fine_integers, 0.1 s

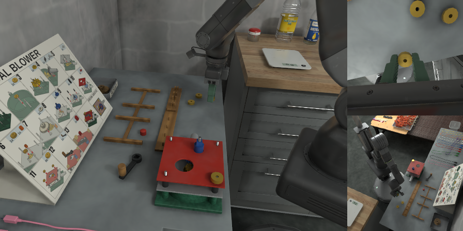R 477 -83 65, 0 0 -100, 30 -95 0, 24. Base. Camera 145 662 514, 46 -70 -55, -82 -57 3
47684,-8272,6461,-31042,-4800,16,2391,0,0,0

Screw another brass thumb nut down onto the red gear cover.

47562,-7405,11803,-29946,-9465,29,4,-15,-7,-1
